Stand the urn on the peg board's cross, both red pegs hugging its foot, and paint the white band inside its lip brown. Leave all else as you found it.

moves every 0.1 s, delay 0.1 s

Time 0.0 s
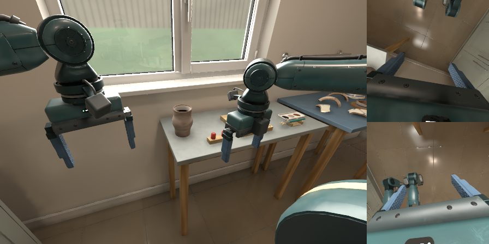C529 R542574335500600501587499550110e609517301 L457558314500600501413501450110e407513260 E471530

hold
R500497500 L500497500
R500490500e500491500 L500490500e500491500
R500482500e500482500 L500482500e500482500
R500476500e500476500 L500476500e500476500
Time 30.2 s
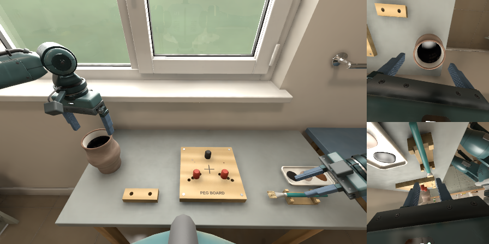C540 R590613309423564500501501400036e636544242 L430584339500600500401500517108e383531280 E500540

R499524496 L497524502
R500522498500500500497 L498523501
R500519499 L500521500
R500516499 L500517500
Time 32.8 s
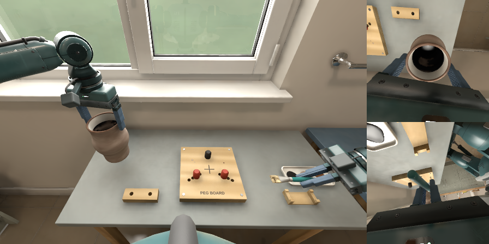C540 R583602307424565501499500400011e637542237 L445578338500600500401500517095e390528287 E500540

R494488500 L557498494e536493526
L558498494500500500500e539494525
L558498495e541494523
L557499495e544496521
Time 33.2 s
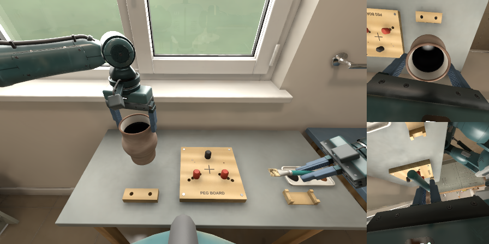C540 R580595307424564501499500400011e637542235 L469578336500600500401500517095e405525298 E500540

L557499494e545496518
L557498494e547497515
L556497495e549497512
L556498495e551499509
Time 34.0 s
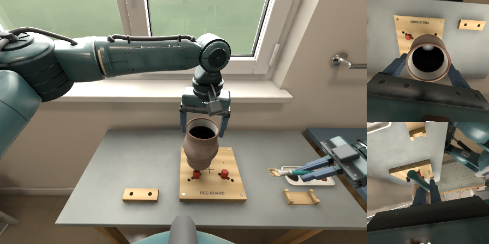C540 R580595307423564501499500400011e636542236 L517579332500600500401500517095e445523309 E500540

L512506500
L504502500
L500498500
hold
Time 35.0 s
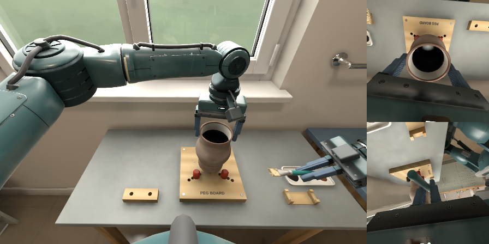C540 R580595307423564501499500400011e636542236 L524582331500600500401500517095e452526309 E500540

L500510499
L500511499
L500511500
L500510500
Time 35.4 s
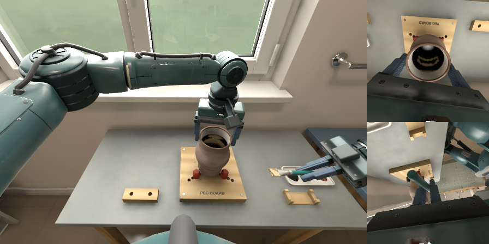C540 R580595307423564501499500400011e636542236 L524587331500600500401500517095e452528309 E500540

L500507500
L500504499
L500502500
L500502500
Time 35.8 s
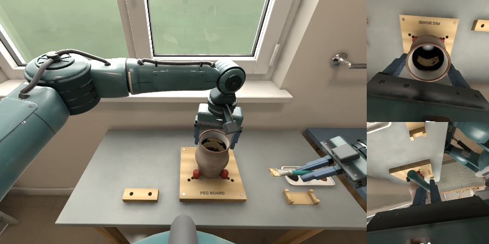C540 R580595307423564501499500400011e636542236 L524591331500600500401500517095e453530309 E500540

hold
hold
R511501503500501496500 L500501499500500500515
R524503506499502491500 L500499499
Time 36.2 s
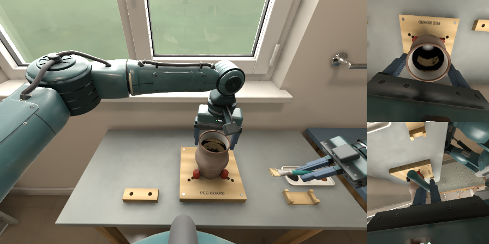C540 R580595307423564501499500400011e636542236 L524591331500600500401500517095e453531310 E500540

R536504510499502487500 L499485499499499499500e498490499
R542505512498502485500 L497471500498497498500e494484498
R546505513498503483500 L488471498495494496500e482487499
R548506513498504482500 L479480496491491494500e470498501
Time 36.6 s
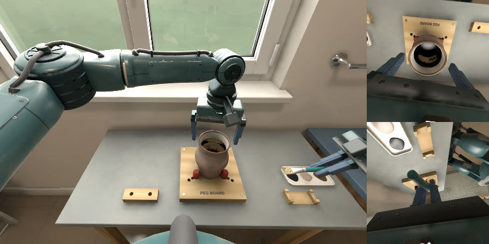C540 R596597312437578502496499400011e636542237 L523584331502600498401503514110e451527309 E500540

R548505513499503482500 L473491495489489492500e460506501
R548504513499503482500 L472499494489488491500
R548505513498503481500 L472504494489488491500
R549505513498504481500 L472505495490488492500
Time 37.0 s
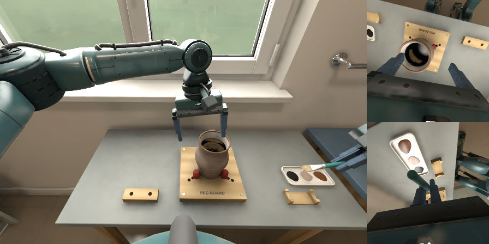C540 R616599317459591503490498401011e636542241 L512580329516598485401516497110e436528309 E500540

R549504513499503482500 L473507495490489492500
R548504512499503483500 L473507495489489492500
R541510510499503485500 L472508495489489492500
R531517508499502488500e498499512 L473507496490489492500e479510492
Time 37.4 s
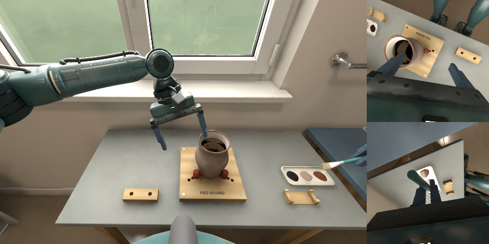C540 R637601323483599502484499401011e635543247 L500583327531592475406526477110e419536306 E500540

R518522504499501492500 L474508496490488492500e465514484
R507521502 L475508496490489491500
R501514500 L479506497492491493500
L486503498495494496500
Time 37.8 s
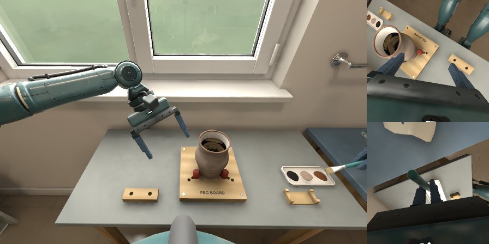C540 R643609324493600501483500401011e635543250 L490586325547583468415532458110e404542299 E500540

R500501500 L494502499
L498501500
L500500500500500500500
hold
hold
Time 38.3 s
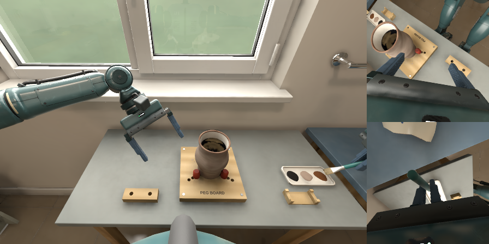C540 R643610324493600501483500401011e635544251 L487587324550581468417533454110e400544297 E500540

R500502501
R500504502
R500505502
R500506502
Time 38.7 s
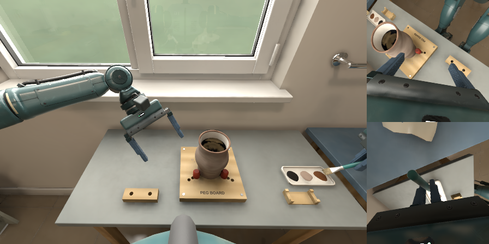C540 R643611325493600501483500401011e635544251 L487587324550581468417533454110e400544297 E500540

R500506501
R500506500
R500505500
R500505500
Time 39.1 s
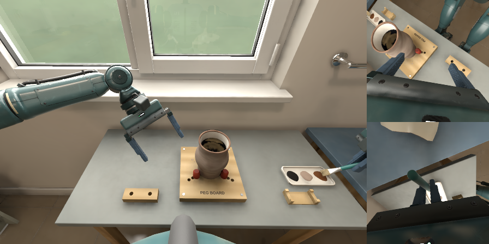C540 R643613325493600501483500401011e634544252 L487587324550581468417533454110e400544297 E500540

R500504500
R500504500
R500503500
R500503500
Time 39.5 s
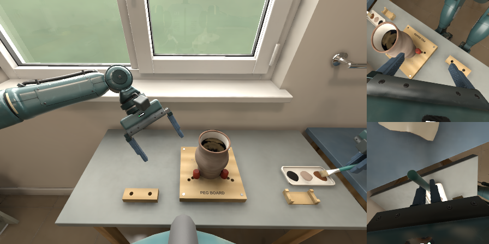C540 R643615325493600501483500401011e634545252 L487587324550581468417533454110e400544297 E500540

R500503500
R500500500
hold
hold
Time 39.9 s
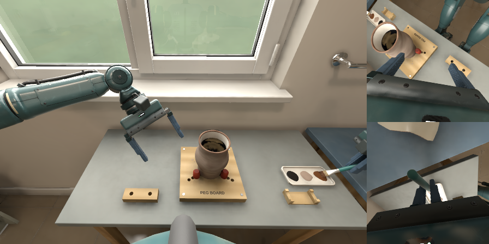C540 R643615325492600501483500401011e634545252 L487587324550581468417533454110e400544297 E500540

hold
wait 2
R500483500500499500500
R499465501
R492452501500498499500 L502500500497496497500
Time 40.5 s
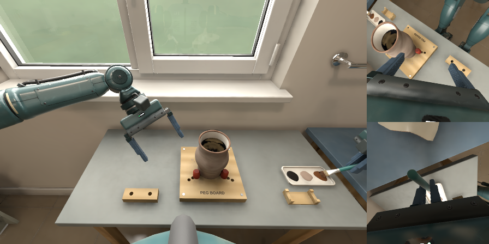C540 R643613325493600501483500401011e634544252 L487587324550581468417533454110e400544296 E500540

R482452502500497499500 L504501501494493495500
R469457503500497499500 L506501501491490493500
R458465503500497500500 L507500502490489491500
R452471502499497500500 L507501502489488491500
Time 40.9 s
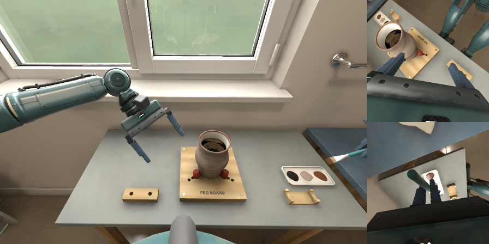C540 R636593326494600501487501401011e635542250 L489587325558575467424534445110e399547296 E500540

R450474502499498500500 L507501502489488491500
R449474503500498500500 L508501502489488491500
R449474503500497500500 L508501503489488491500
R450474503500497500500e493491520 L508500503489487491500
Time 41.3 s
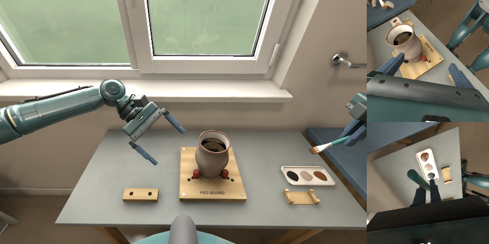C540 R615582327495600501490501400011e634540254 L492588325573561467440533427110e396553293 E500540

R451474503499497499500 L508501503489487491500
R449474502 L509501503489488491500
R449476503500497500500 L510501503490488491500
R449478503500497500500 L510500503490488491500
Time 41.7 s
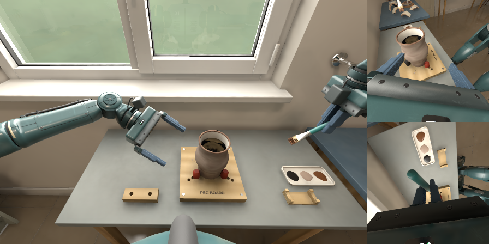C540 R594571328496600500494500400011e630537264 L495588327585545474459527413110e394559290 E500540

R447482503500497499500 L511501503489488491500
R446488503500496499500e479488532 L511501504489488491500
R444494503500495499500e476488532 L513501504490488491500e501521491
R444501503500495499500e473491533 L515502504490488491500e503526490
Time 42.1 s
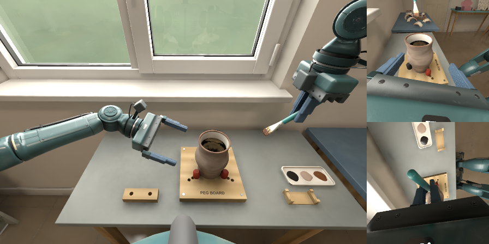C540 R572563329497600500499500400011e622533278 L500589328594530484478517404110e393565287 E500540

R444507503500495499500 L518502504489488491500e507528491
R447510504500495499500 L524503504490489492500
R450511503500495500500 L530503503492491493500
R461510502500496500500 L530503502496495496500e519519504
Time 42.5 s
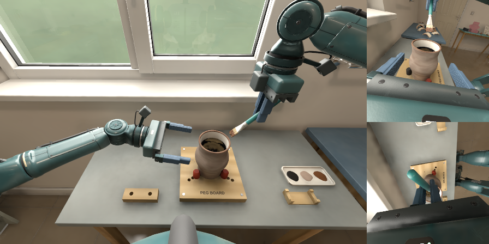C540 R548565330500600500507500400011e610530291 L507590330599516497496504400110e396575284 E500540

R473507502500497500500 L525503501
R487503501 L515502500
R496501500
R500500500
